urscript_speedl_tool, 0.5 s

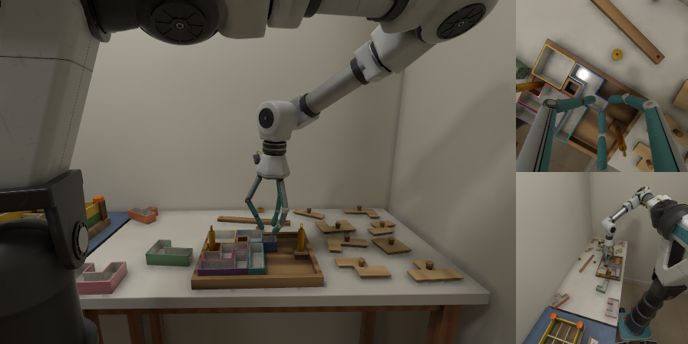R 29 307 639, -5 100 6, 100 5 3, 30, tips 0 -21 200, 18 11 200, -18 11 199. Base. Camera 382, 0 24 97, 100 1 0

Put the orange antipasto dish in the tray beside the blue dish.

speedl(in_tool([0.107, -0.222, -0.008, -0.02, 0.02, 0.32]), a=5)
rq_move(211)
set_thumb([0.000, 0.000, 0.000])
set_index([0.000, 0.000, 0.000])
set_middle([0.000, 0.000, 0.000])
set_base([0.000, 0.000, 0.000])
